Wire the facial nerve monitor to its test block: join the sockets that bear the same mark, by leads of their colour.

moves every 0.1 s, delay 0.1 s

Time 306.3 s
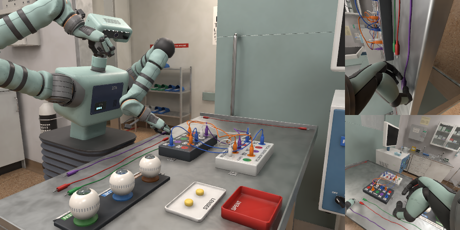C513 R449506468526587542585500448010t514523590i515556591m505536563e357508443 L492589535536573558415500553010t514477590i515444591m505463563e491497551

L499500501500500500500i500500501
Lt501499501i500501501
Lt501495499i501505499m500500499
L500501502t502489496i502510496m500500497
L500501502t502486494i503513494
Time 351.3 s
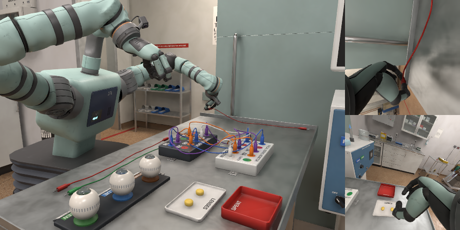C513 R497520406535590525556501417011t515523591i515556592m506536562e407506378 L547571597462585537431500428001t515469590i516450591m506462552e494510613

L504476463490512491500
L504477461490512491500
L504478460489511492500
L505480459488511492500
L506482458488512493500
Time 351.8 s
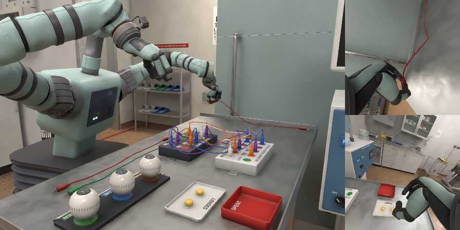C513 R497520406535590525556501417011t515523591i515556592m506536562e407506378 L550560577482595526418500443001t516469590i515450591m506462552e493507612

L506483457488512493500
L506485456488512493500
L506487455487512494500
L506489455487512495500
L507491454487512496500
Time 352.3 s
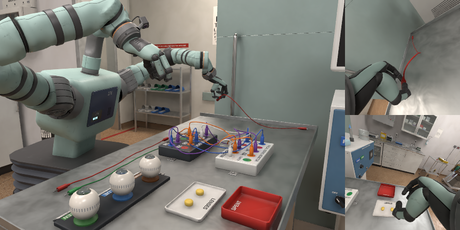C513 R497520406535590525556501417011t515523591i515556592m506536562e407506378 L554552549499600504406500466001t516469590i515450591m506462552e497505607

L507493453486512496500
L508494452485511496500e513501484
L508496452486511497500
L508497451486512497500
L508499451486512498500
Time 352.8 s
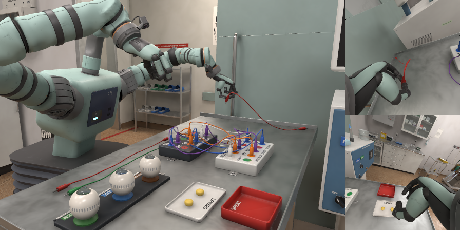C513 R497520406535590525556501417011t515523591i515556592m506536562e407506378 L558550524502598481401500486001t516469590i515450591m506462552e505507598

L509500451486511499500
L509502451485511499500
L509504452485512500500
L509508454486512501500
L509511455486512501500
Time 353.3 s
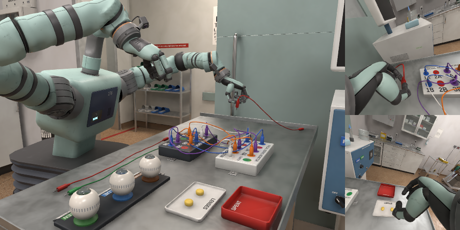C513 R497520406535590525556501417011t515523591i515556592m506536562e407506378 L563551496495590456400499508001t516469590i515450591m506462552e514514585

L509517458485512501500t500483489e514525476
L508522463485511502500e512529478
L506526472488509502500
L505529483490507502500
L503524492493505501500
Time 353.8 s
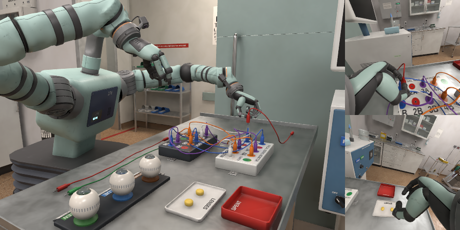C513 R497520406535590525556501417011t515523591i515556592m506536562e407506378 L567562475481577439404499529001t515469590i515450591m506462552e519529575

L501517498496503501500
L499508500t501487493i503513492
Lt500492495i502509494
Lt500494496i502508495
L499499501
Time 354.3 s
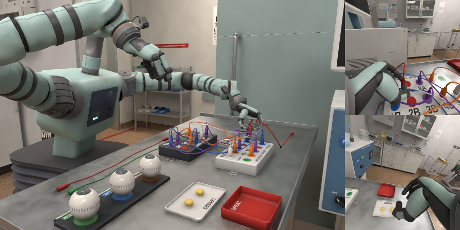C513 R497520406535590525556501417011t515523591i515556592m506536562e407506378 L567568473477573436406500533001t515470590i515450591m506462552e519533575

Li501507496
hold
L499496502
L499493502501500499500
L500489502502500499500
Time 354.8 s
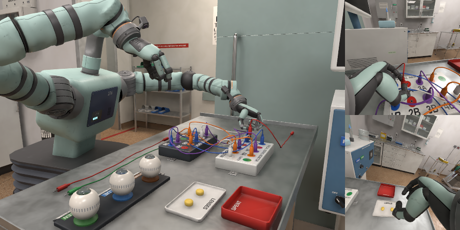C513 R497520406535590525556501417011t515523591i515556592m506536562e407506378 L567567473478574436406500533001t514470590i515450591m506462552e519533575

L500487502502500499500
L498486501
L496486500501500499500
L492488500
L487492500
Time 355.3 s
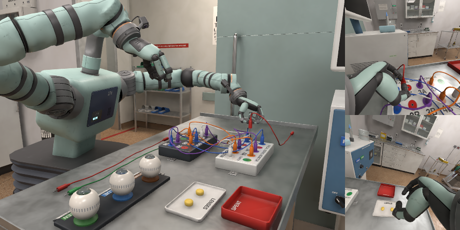C513 R497520406535590525556501417011t515523591i515556592m506536562e407506378 L567561474479576438406501533001t514470590i515450591m506462552e519529575

L486497499
L487503498
L491508499
L495511500
L497512500
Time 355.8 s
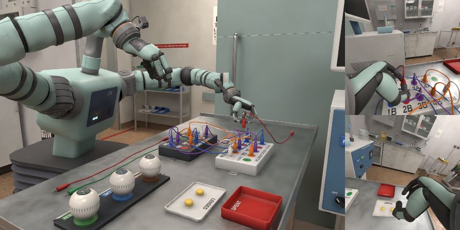C513 R497520406535590525556501417011t515523591i515556592m506536562e407506378 L561563473479576438405501533001t514470590i515450591m506462552e519529576

L499513500500500501500
L500513500
L500513500
L500510500t501492497i501507497
L500507500
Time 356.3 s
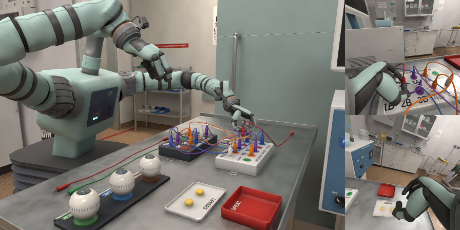C513 R497520406535590525556501417011t515523591i515556592m506536562e407506378 L561571472478576438406500533001t514470590i515450591m506462552e519533575

L500506501
L499505501
L499505501
L499505501t501491496i502509496
Lt501489494i502511494
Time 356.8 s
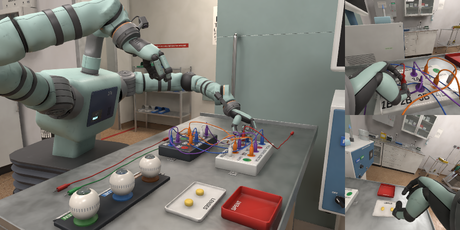C513 R496520406535590525556501417011t515523591i515556592m506536562e407506378 L561574472479576438405500533001t515470590i515450591m506462552e519535575

L499501501t502487493i503512493
Lt502485492i503514492
Lt502484490i503515490
Lt503482489i504517489
L499499501
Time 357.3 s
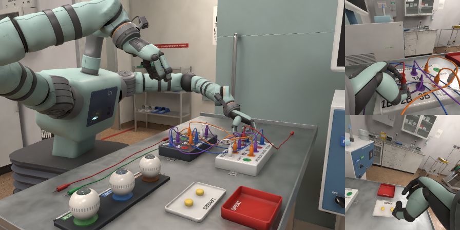C513 R497520406535590525556501417011t515523591i515556592m506536562e407506378 L561575472479576438405500533001t515469590i516450591m506462552e519536575

L499496501t502482489
L499496499497500500500e500499500
L499497498494500500500t501485491i503514491
L499500499t501489494i502510494
L499502501t501491496i502508496
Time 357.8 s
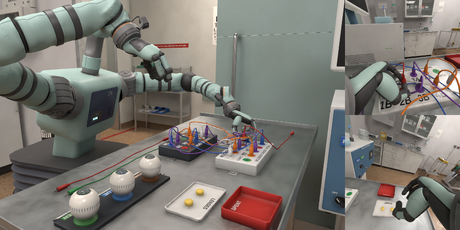C513 R497520406535590525556501417011t515523591i515556592m506536562e407506378 L562574471478573435405501533001t515469590i515450591m506462552e519536576

L499502501499500500500
hold
hold
L499501500
L499502500
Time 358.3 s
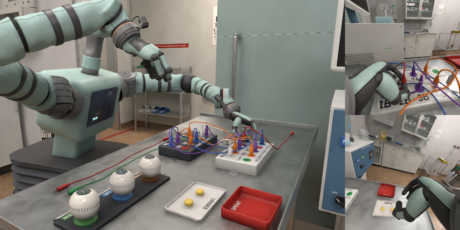C513 R497520406535590525556501417011t515523591i515556592m506536562e407506378 L562575471478572434406501533001t516469590i516450592m506462552e519537576

Lt501490494i501510494
L499501501t500488493i501512493
Lt501486492i502514492
Lt501484491i502515491
Lt502482488i504517489
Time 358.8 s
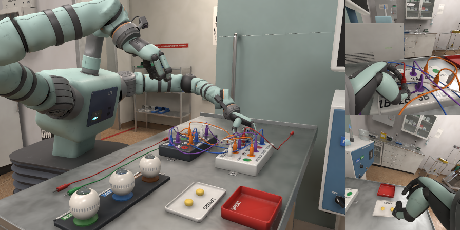C513 R497520406535590525556501417011t515523591i515556592m506536562e407506378 L562576471478572434405502533001t516469590i515450591m506462552e519537576

L498501501t503477483i505522484
L498502501t503476482i505522483
hold
hold
L499501501
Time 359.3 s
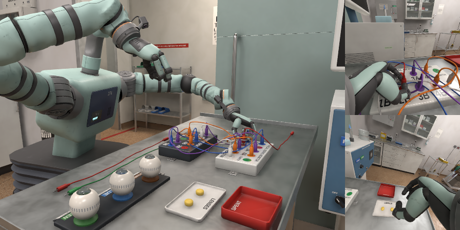C513 R497520406535590525556501417011t515523591i515556592m506536562e407506378 L562576471478572434406502533001t516469591i515450591m506462552e519537576

hold
hold
hold
L498501501
L498503501
L498505501
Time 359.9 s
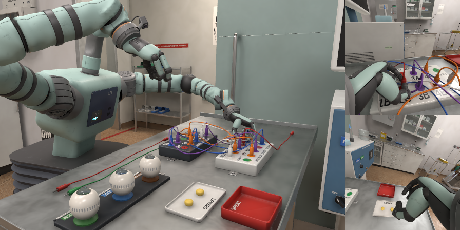C513 R497520406535590525556501417011t515523591i515556592m506536562e407506378 L561576471479572434406502533001t516469591i515450591m506462552e519538576

L498506501
L498507501
L498508501
L498508500
L498507500
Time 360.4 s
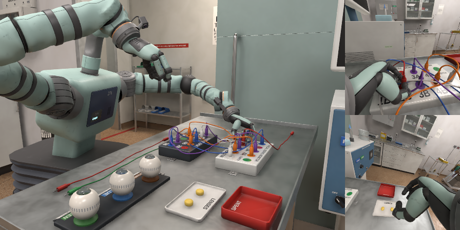C513 R497520406535590525556501417011t515523591i515556592m506536562e407506378 L561578472479572434405502533000t517469590i515450591m506462552e519539576

hold
L498504500
L498503500
hold
hold
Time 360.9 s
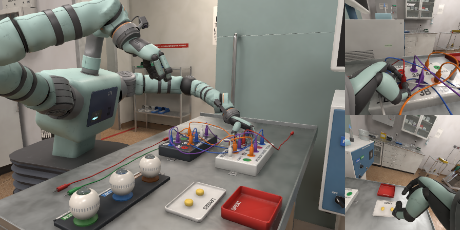C513 R497520406535590525556501417011t515523591i515556592m506536562e407506378 L562579472479572434405502533000t517469590i515450591m506462552e519540576

L498504500
L498505500
L498507500
L498508500
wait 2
L498505500t501478484i505521485m500500501
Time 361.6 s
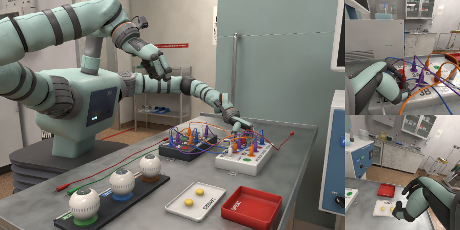C513 R496520406535590525556501417011t515523591i515556592m506536562e408506378 L561579472479572434405502533000t518469590i515450591m506462552e519540576

L498502500t499488493i502513493m500501504
L498501500t497502499i500501499m500500506
L498500500t496507501i498496500m500501509
L499497502t496508501i496495500m499501508
L499492506i498495501m499500507
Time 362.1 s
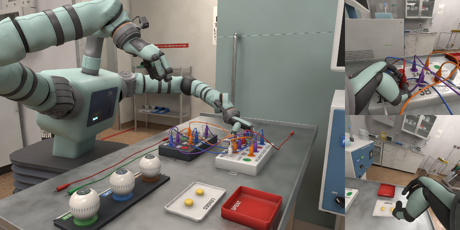C513 R497520406535590525556501417011t515523591i515556592m506536562e407506378 L562579472478572434405501533007t514475591i515446591m505464562e519539576

L500485509t499504500
L502478512t499504499
L503471514t500502500
L503466514t501500500
L502467512t501498500
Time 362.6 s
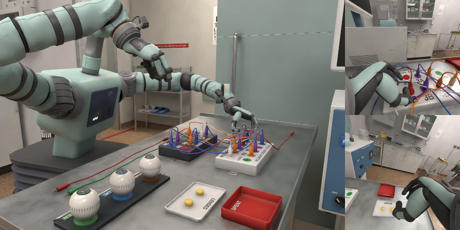C513 R497520406535590525556501417011t515523591i515556592m506536562e407506378 L564565478478572434405502533012t514478591i514444592m505463565e518532581

L501471510
L500479506t500499500m500500498
L500485504
L500492502
Lm500500499
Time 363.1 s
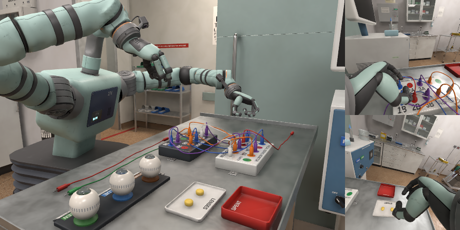C513 R497520406535590525556501417011t515523591i515556592m506536562e407506378 L564557481478572434406501533011t514477590i514444592m505463563e517528584

hold
hold
B500503495
L499499501 B501512482
B503524465
R500497505499500500500 B505534450
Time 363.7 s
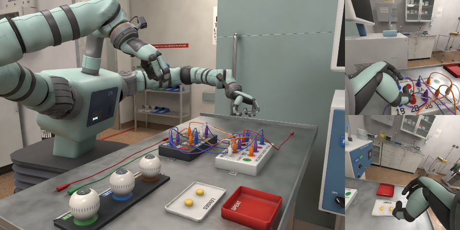C513 R493520405536590524553502415011t515523591i515556592m506536562e402506383 L564557477476572435407501536011t514477590i514444592m505463563e523528582

B506539442
R501498504 B505539443
B504534450
B503524463
B502512481
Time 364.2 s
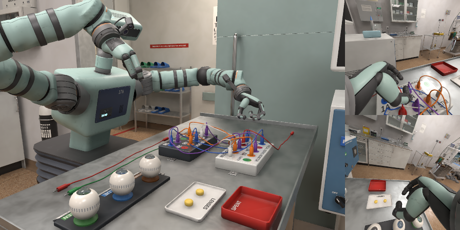C513 R480520409540590515535501406011t515523591i515556592m506536562e386506403 L564557465463572441416501554011t514477590i514444592m505463563e543528574

hold
hold
hold
hold
hold
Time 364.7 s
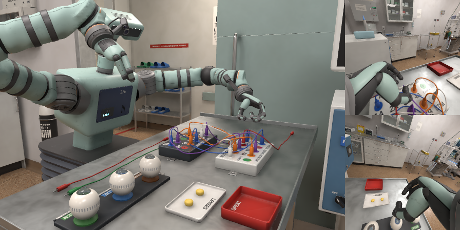C513 R478520407541590515533501406011t515523591i515556592m506536562e385506404 L563557462462572442417501556011t514477590i514444592m505463563e543528574

hold
hold
hold
L503498506503500498500
L509497512506500496500
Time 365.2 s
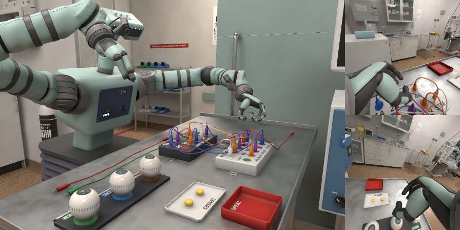C513 R479520407540590515533501406011t515523591i515556592m506536562e385506404 L563557463462572442417501556011t514477590i514444592m505463563e543527574

L515496518509500494500
L519496522512500492500
L523495525514500491500
L525495528515500490500
L526496529516500490500
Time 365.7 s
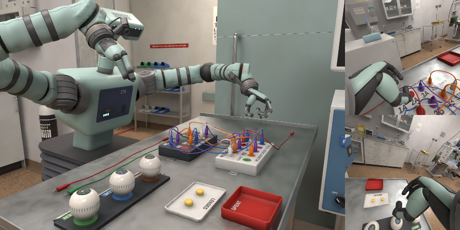C513 R479520408540590515533501406011t515523591i515556592m506536562e385506404 L574556474474587459417501556011t514477590i514444592m505463563e542522577

L527497530516500490500
L527497530516500489500
L527497531516500489500
L528497532515500490500
L529498532515500490500
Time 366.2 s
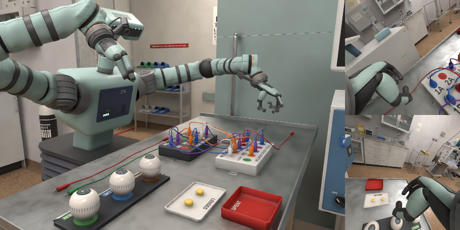C513 R479520408540590515533501406011t515523591i515556592m506536562e385506404 L590556492492599487418501557011t514477590i514444592m505463563e542519578

L530499532516500489500e499494496
L530499533516500489500
L530501534515500489500
L530505534515500489500
L531510534515500490500
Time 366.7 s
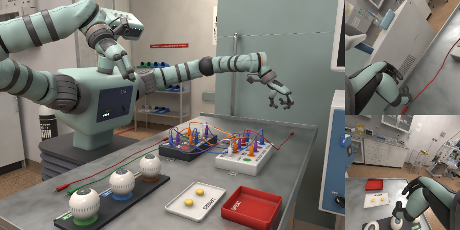C513 R479520408540590515533501406011t515523591i515556592m506536562e385506404 L610557512514597519418500557011t514477590i514444592m505463563e541518578

L530515533515500490500
L528523531515500489500
L526529529514500490500
L520529522511500492500
L514528516508500494500
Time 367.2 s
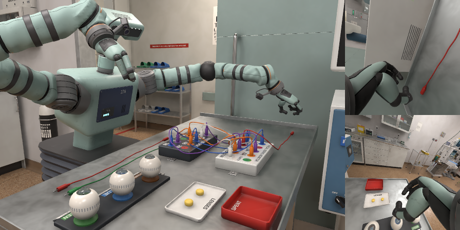C513 R479520408540590515533501406011t515523591i515556592m506536562e385506404 L625568528529586542418500557011t514477590i514444592m505463563e543525577

L508522510505501496500
L504515506503501498500
L501507503501500499500
hold
hold
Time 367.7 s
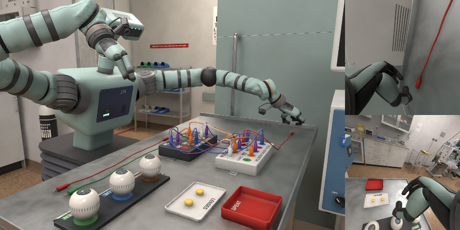C513 R479520408540590515533501406011t515523591i515556592m506536562e385506404 L629578532533582547418500558011t514477590i514444592m505463563e543529576

hold
hold
hold
L498498501
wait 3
L499502501502500498500
L499506501505499496500e501502492
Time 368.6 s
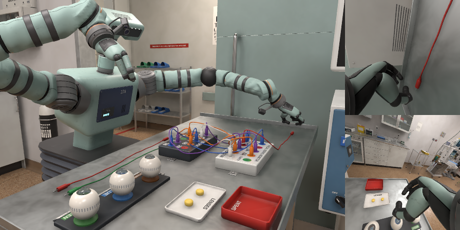C513 R479520408540590515533501406011t515523591i515556592m506536562e385506404 L629577532533581548418500558011t514477590i514444592m505463563e543529577

L500510502508499494500
L500514502510499493500
L499517502509499494500
L499516502507499495500
L499513501504499497500
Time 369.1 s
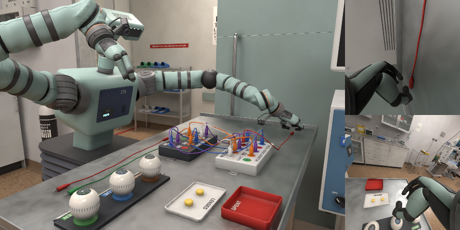C513 R479520408540590515533501406011t515523591i515556592m506536562e385506404 L630585533541569560417500556011t514477590i514444592m505463563e544533572

L499508501
L499503501
hold
hold
Li500501499
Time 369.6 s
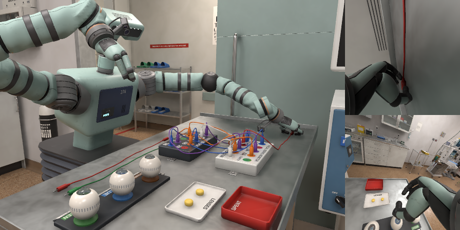C513 R479520408540590515533501406011t515523591i515556592m506536562e385506404 L630588533541567562417500556010t514477590i514444591m505463563e544535571

Lt501497499i501504498m500500499
L499499501t501495499i501506498m500500497
Lt501494498i501506498
Lt501494498i501505498m500500497
Lt501492497i501507497m500500497
Lt501494498
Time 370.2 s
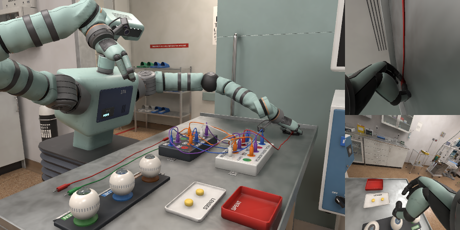C513 R479520408540590515533501406011t515523591i515556592m506536562e385506404 L630589533541567562417500556001t515471589i516450590m505463559e544535571

Li501505498m500500497
Li501506498
Lt500493497i501507497m500500498
Li501508497m500500498
L498497501t501492496i502509496m500500498
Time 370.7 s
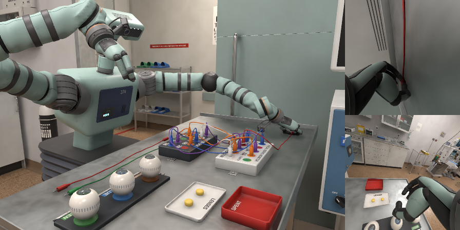C513 R479520408540590515533501406011t515523591i515556592m506536562e385506404 L630589533541567562417500556001t515470589i515450590m505463555e544535571

L497489500498501502500t501491496m500499498
L494478499494502504500t501490496i502510495
L487469495491503506500
L480465490488504508500t501489495i501511494
L472464485487504509500t502487493i501513492e495477516
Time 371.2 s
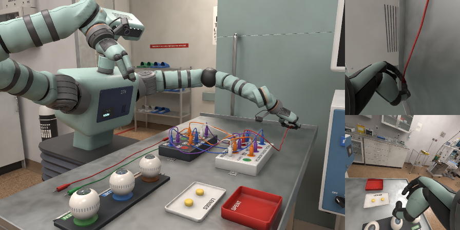C513 R479520408540590515533501406011t515523591i515556592m506536562e385506404 L625577530537578551420500559001t515470590i517451591m505462553e543528579

L466465481486504510500t502485492i502515491
L463467478486505511500t502484490i502516489
L461471477487505512500t503483489i503517488
L460473476487505512500
L459476476487504511500
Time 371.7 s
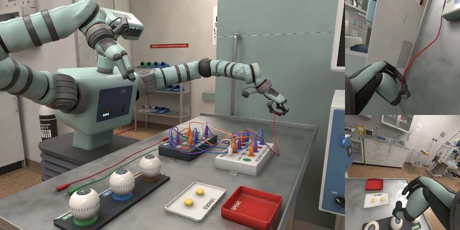C513 R479520408540590515533501406011t515523591i515556592m506536562e385506404 L604562518524594526425500566001t515470590i515451591m505462553e540518587

L458478475488504511500
L457481475488505512500
Re502501499 L456484473488505512500e498492499
L456486473489504512500
L456488473489504512500
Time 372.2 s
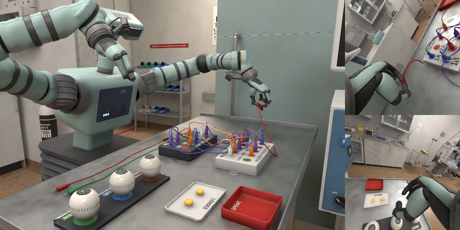C513 R479520408540590515533501406011t515523591i515556592m506536562e385506403 L580553503505600504431501572001t516470590i515451591m505462553e538513588

L456491473489504512500
L455493473490504512500
L455494473490505512500
L455496473490505512500
L455498472490504512500
